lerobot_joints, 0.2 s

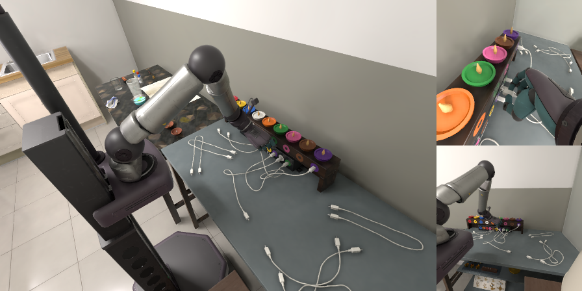R joints 21 57 33 103 77 -61 -1, 594 -78 100, 46 0 -89, 0 -100 0, 1, tips 17 36 106, 18 59 108, 6 45 63, -10 42 56, -22 42 51. Torso joints 776. Base. Camera 46 -650 801, 35 67 -65, 82 -55 -13
{"j1.pos": 21.0, "j2.pos": 57.1, "j3.pos": 32.8, "j4.pos": 103.1, "j5.pos": 76.7, "j6.pos": -60.7, "j7.pos": -0.7, "grip.pos": 1, "thumb_x.pos": 17.5, "thumb_y.pos": 35.5, "thumb_z.pos": 106.3, "index_x.pos": 18.5, "index_y.pos": 58.7, "index_z.pos": 108.4, "middle_x.pos": 6.1, "middle_y.pos": 44.6, "middle_z.pos": 62.7, "ring_x.pos": -9.8, "ring_y.pos": 42.0, "ring_z.pos": 56.3, "little_x.pos": -21.6, "little_y.pos": 41.8, "little_z.pos": 51.2, "t1.pos": 776.1, "forward.pos": 0.0, "left.pos": 0.0, "turn_left.pos": 0.0}

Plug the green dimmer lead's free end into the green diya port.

{"j1.pos": 20.7, "j2.pos": 57.6, "j3.pos": 32.8, "j4.pos": 101.4, "j5.pos": 77.2, "j6.pos": -60.6, "j7.pos": -2.0, "grip.pos": 0, "thumb_x.pos": 20.5, "thumb_y.pos": 58.1, "thumb_z.pos": 89.8, "index_x.pos": 23.2, "index_y.pos": 35.8, "index_z.pos": 90.7, "middle_x.pos": 6.1, "middle_y.pos": 44.7, "middle_z.pos": 62.6, "ring_x.pos": -9.9, "ring_y.pos": 42.2, "ring_z.pos": 56.0, "little_x.pos": -21.0, "little_y.pos": 41.0, "little_z.pos": 51.8, "t1.pos": 776.1, "forward.pos": 0.1, "left.pos": 0.0, "turn_left.pos": 0.0}
